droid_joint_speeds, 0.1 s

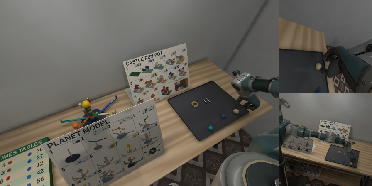R joints 75 83 -121 61 70 -60 116, 281 -744 68, -1 0 -100, -50 -87 0, 28, tips 15 25 124, 24 68 125, 6 69 125, -10 40 66, -21 39 60. Torso joints 749. Base. Head -24 50. Camera 122 -38 706, 59 -26 -77, -41 -91 0

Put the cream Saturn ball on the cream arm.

[-0.28, -0.22, -0.06, -0.23, 0.20, 0.24, 0.07, 0.70, 0.000, 0.000, 0.000, 0.000, 0.000, 0.000, 0.000, 0.000, 0.000, 0.000, 0.000, 0.000, 0.000, 0.000, 0.000, 0.000, 0.000, 0.000, 0.00, 0.00, 0.00]
